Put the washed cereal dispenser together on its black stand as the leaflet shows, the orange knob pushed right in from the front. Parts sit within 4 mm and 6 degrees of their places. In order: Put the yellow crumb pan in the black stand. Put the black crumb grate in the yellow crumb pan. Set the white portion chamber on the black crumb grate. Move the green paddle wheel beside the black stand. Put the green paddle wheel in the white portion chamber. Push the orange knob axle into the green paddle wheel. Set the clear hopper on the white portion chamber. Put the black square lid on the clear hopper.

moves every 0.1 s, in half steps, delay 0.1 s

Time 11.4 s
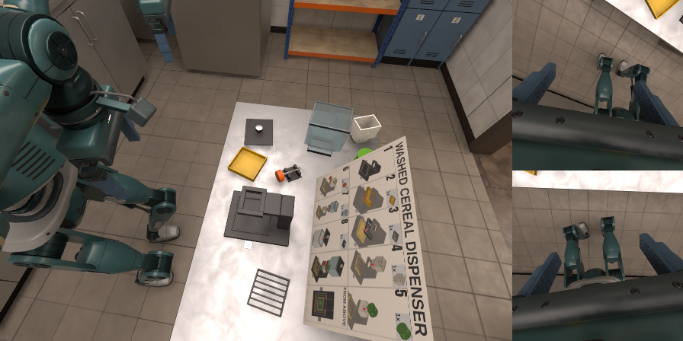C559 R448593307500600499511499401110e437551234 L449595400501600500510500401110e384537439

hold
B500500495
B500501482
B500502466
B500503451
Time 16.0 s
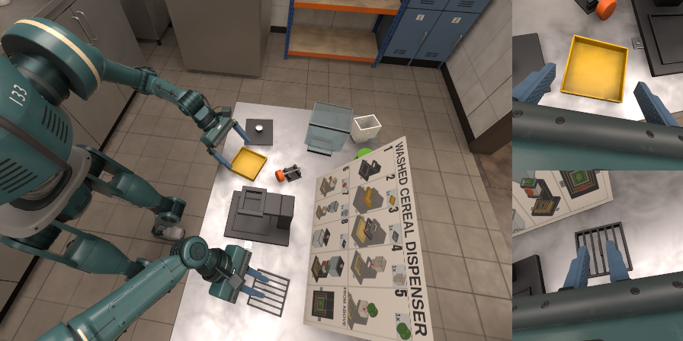C559 R508666264570567476468500405025e425593228 L491666365563570467453501412110e403647432

L518538491
L512532493
L506518498
L502506499
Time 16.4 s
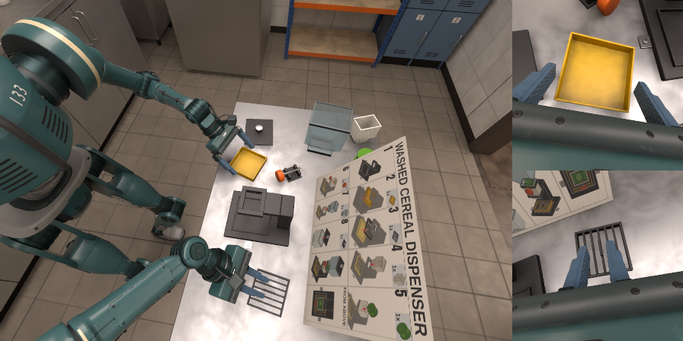C559 R508666264570567476468500405025e425593228 L495674363563570467452501412110e404650429

hold
hold
L500500500498500501460
L500500500498500501460
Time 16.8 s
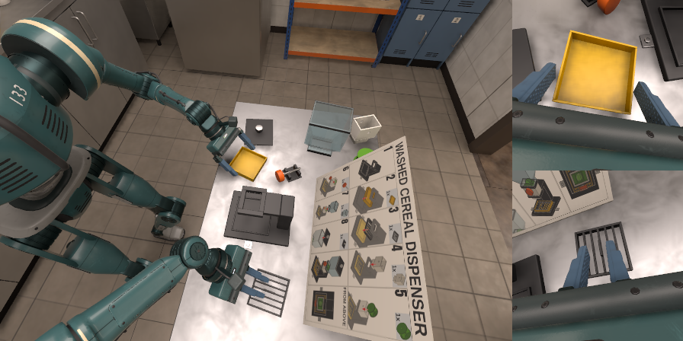C559 R508666264570567476468500405025e425593228 L495674363563570467452501412109e403650429

L500500500500500500460
L500500500500500500490
L500496500500500500490
L500480500500500500490
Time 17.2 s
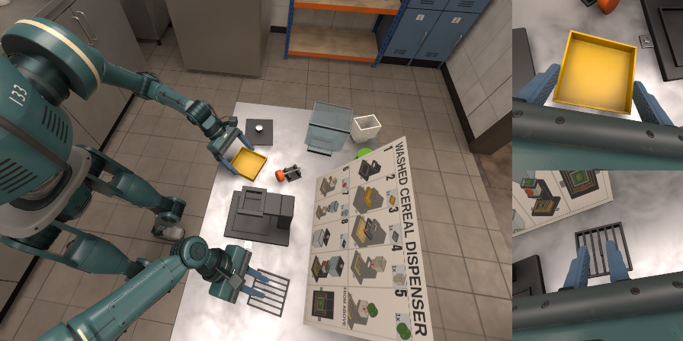C559 R508666264570567476468500405025e425593228 L495674363562570466453500412099e404650429

L500464494
L500462474502494499500
L497470449502490499500
L496476420500484500500
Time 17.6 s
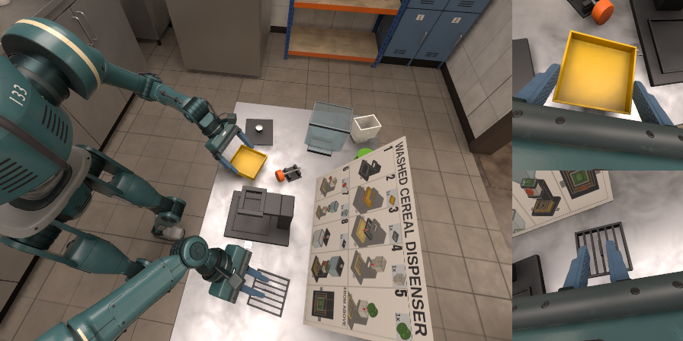C559 R508666264570567476468500405025e425593228 L495667357564570469456501410099e408652424

L496484398500478500500
L496488387500476500500
L494492388500476500500
L496496394499478498500
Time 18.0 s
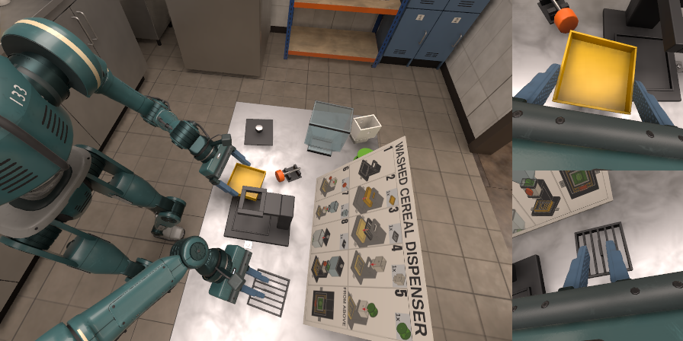C559 R508666264570567476468500405025e425593228 L494664334568571481473501404099e416661397

L502500407499482498500
L508504424500486500500
L515510447500490500500
L524516469
